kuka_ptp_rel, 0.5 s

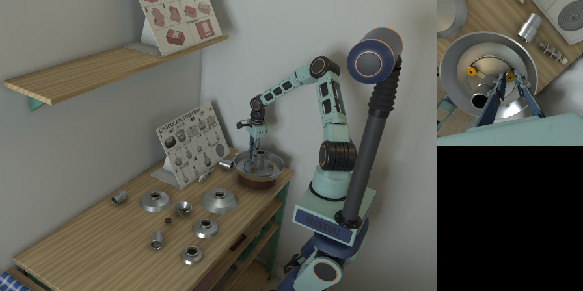R joints 58 49 38 99 -40 46 -54, 470 -257 886, 0 0 -100, 80 -59 0, 24. Torso joints 399. Base. Camera -223 1291 1897, 43 -75 -50, -85 -53 6

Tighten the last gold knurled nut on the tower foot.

PTP_REL {A1 -10.33, A2 -4.25, A3 -14.58, A4 0.19, A5 14.49, A6 -5.04, A7 54.05}
GRIP(11.5)
SET_torso({t1 1.0})
